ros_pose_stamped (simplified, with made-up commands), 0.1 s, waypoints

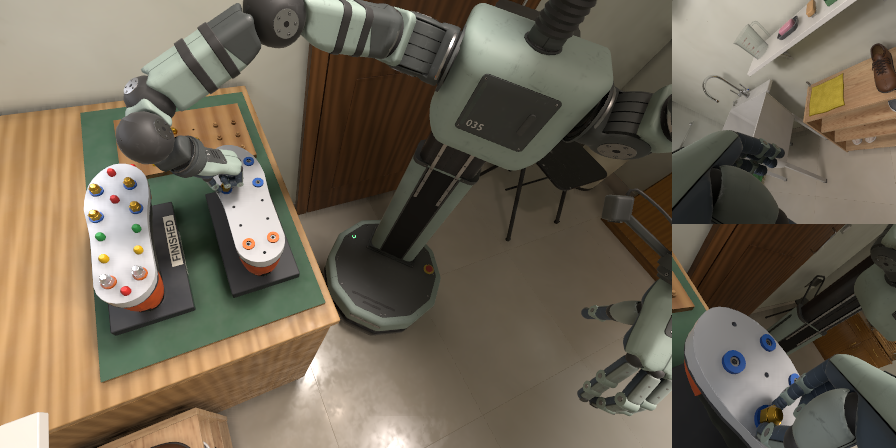R 426 -439 189, 0 -1 -100, -82 57 0, 6, tips 12 27 105, 13 53 106, 5 36 62, -8 34 55. L 545 135 380, 0 0 -100, -100 0 0, 81, tips 13 10 103, 18 -89 104, 3 -89 105, -11 -90 102. Base. Camera 750 -158 737, -53 -8 -84, -38 91 15
right_pose: {position: {x: 0.4262, y: -0.4386, z: 0.1892}, orientation: {x: 0.465, y: -0.885, z: 0.003, w: 0.000}}
right_gripper: {position: 0.0056}
right_thumb: {thumb_x: 0.0123, thumb_y: 0.0266, thumb_z: 0.1046}
right_index: {index_x: 0.0127, index_y: 0.0532, index_z: 0.1055}
right_middle: {middle_x: 0.0051, middle_y: 0.0363, middle_z: 0.0621}
right_ring: {ring_x: -0.0083, ring_y: 0.0338, ring_z: 0.0551}
left_pose: {position: {x: 0.5454, y: 0.1348, z: 0.3797}, orientation: {x: 0.707, y: -0.707, z: -0.001, w: 0.000}}
left_gripper: {position: 0.0806}
left_thumb: {thumb_x: 0.0126, thumb_y: 0.0103, thumb_z: 0.1033}
left_index: {index_x: 0.0178, index_y: -0.0890, index_z: 0.1043}
left_middle: {middle_x: 0.0033, middle_y: -0.0895, middle_z: 0.1053}
left_ring: {ring_x: -0.0106, ring_y: -0.0901, ring_z: 0.1021}
base: {forward: 0.0000, left: 0.0000, turn_left: 0.000}

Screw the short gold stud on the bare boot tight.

right_pose: {position: {x: 0.4260, y: -0.4378, z: 0.1899}, orientation: {x: 0.300, y: -0.954, z: 0.003, w: -0.003}}
right_gripper: {position: 0.0000}
right_thumb: {thumb_x: 0.0143, thumb_y: 0.0376, thumb_z: 0.1006}
right_index: {index_x: 0.0147, index_y: 0.0422, index_z: 0.1015}
right_middle: {middle_x: 0.0051, middle_y: 0.0363, middle_z: 0.0591}
right_ring: {ring_x: -0.0083, ring_y: 0.0338, ring_z: 0.0531}
left_pose: {position: {x: 0.5456, y: 0.1348, z: 0.3787}, orientation: {x: 0.707, y: -0.707, z: 0.000, w: 0.000}}
base: {forward: -0.0002, left: -0.0004, turn_left: 0.000}
